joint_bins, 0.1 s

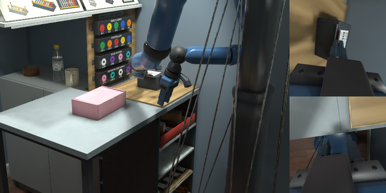R joints -36 -26 116 -9 -78 35, 298 -99 52, 27 1 -96, 3 -100 0, 40. L joints -41 26 47 60 -27 10, 520 -285 99, 34 -81 -47, 2 -50 87, 0. Torso joints 838. Base. Camera -481 1263 627, 51 -79 -33, -84 -55 2

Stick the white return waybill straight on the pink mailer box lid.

128 128 128 128 128 128 109 128 128 128 128 128 128 0 128 128 128 128
